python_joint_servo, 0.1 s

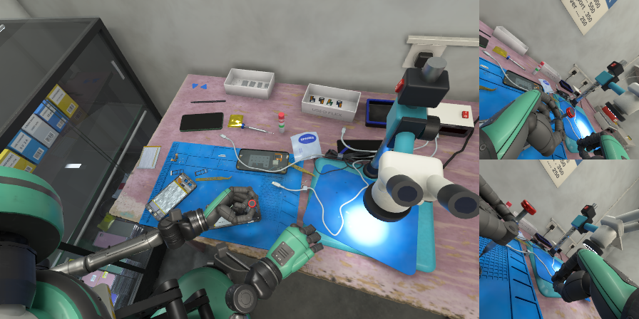R joints 24 21 -61 106 -42 -53 67, 495 46 50, 61 10 -79, 76 24 61, 0, tips 13 40 123, 21 48 125, 4 50 125, -12 51 122, -28 53 109. L joints -31 3 -6 123 121 3 -36, 428 148 86, 75 -65 -14, -66 -75 1, 0, tips 16 -38 105, 19 -54 107, 7 -45 63, -10 -43 56, -22 -41 51. Torso joints 246. Camera 362 -77 694, 13 52 -84, 88 -45 -15
right.servo_j([0.417, 0.361, -1.072, 1.847, -0.728, -0.929, 1.169])
right.gripper.move(0.000)
right.move_thumb(0.013, 0.040, 0.123)
right.move_index(0.021, 0.048, 0.125)
right.move_middle(0.004, 0.050, 0.125)
right.move_ring(-0.012, 0.051, 0.122)
right.move_little(-0.028, 0.053, 0.109)
left.servo_j([-0.537, 0.060, -0.100, 2.151, 2.105, 0.060, -0.621])
left.gripper.move(0.000)
left.move_thumb(0.016, -0.038, 0.105)
left.move_index(0.019, -0.054, 0.107)
left.move_middle(0.007, -0.045, 0.063)
left.move_ring(-0.010, -0.043, 0.056)
left.move_little(-0.022, -0.041, 0.051)
torso.move(0.246)

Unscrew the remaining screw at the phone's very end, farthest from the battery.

right.servo_j([0.418, 0.360, -1.072, 1.845, -0.728, -0.929, 1.169])
right.move_thumb(0.015, 0.042, 0.123)
right.move_index(0.022, 0.051, 0.125)
left.servo_j([-0.509, 0.256, -0.117, 2.158, 2.194, 0.075, -0.559])
left.move_thumb(0.020, -0.053, 0.097)
left.move_index(0.022, -0.039, 0.097)
left.move_ring(-0.011, -0.043, 0.056)
left.move_little(-0.021, -0.041, 0.052)
